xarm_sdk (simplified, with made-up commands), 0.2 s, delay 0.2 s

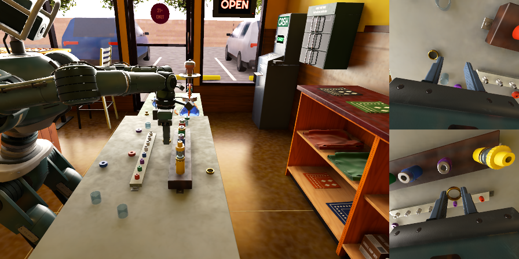R 516 -63 128, -1 0 -100, 0 -100 0, 29. L 478 327 87, 0 0 -100, 0 -100 0, 45. Base. Camera 591 -853 506, 3 92 -40, 100 -3 2
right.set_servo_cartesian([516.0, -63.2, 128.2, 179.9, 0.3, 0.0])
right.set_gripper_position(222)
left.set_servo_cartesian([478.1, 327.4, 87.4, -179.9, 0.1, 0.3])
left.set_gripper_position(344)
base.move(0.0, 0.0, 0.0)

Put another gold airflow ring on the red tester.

right.set_servo_cartesian([557.9, 15.3, 137.9, 180.0, 0.0, 0.0])
right.set_gripper_position(155)
left.set_servo_cartesian([456.7, 378.4, 59.6, -179.9, 0.2, 0.3])
base.move(-0.1, 0.0, 0.0)
